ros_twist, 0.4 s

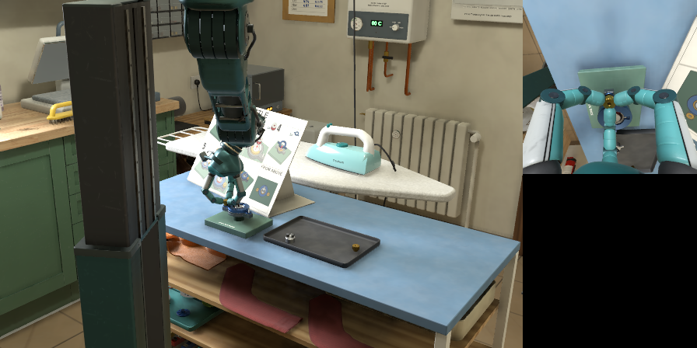R -2 477 58, 0 0 -100, 90 43 0, 15, tips 0 -17 135, 13 8 135, -13 8 135. Base. Camera 307 -1081 691, -13 94 -32, 99 14 1

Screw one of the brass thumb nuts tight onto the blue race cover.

twist: {linear: {x: -0.001, y: 0.002, z: 0.000}, angular: {x: 0.01, y: -0.02, z: -1.89}}
gripper: {position: 0.000}
thumb: {thumb_x: 0.000, thumb_y: 0.012, thumb_z: -0.006}
index: {index_x: -0.013, index_y: -0.009, index_z: -0.010}
middle: {middle_x: 0.013, middle_y: -0.009, middle_z: -0.010}
cmd_vel: {linear: {x: 0.000, y: 0.000}, angular: {z: 0.000}}
